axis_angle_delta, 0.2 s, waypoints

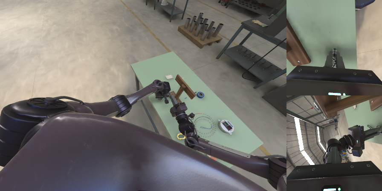R 486 -27 229, 80 60 -2, -15 17 -97, 0. L 558 51 30, 10 6 -99, -50 87 0, 9. Base. Camera 118 25 790, 46 20 -86, 40 -92 0

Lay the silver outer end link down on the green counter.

right position: 0.0 0.0 0.0; gripper: 0.0
left position: -0.6 -0.4 -0.8; rotation: -0.84 -0.34 0.42 0.1; gripper: 0.0
base: 0.0 0.0 0.0
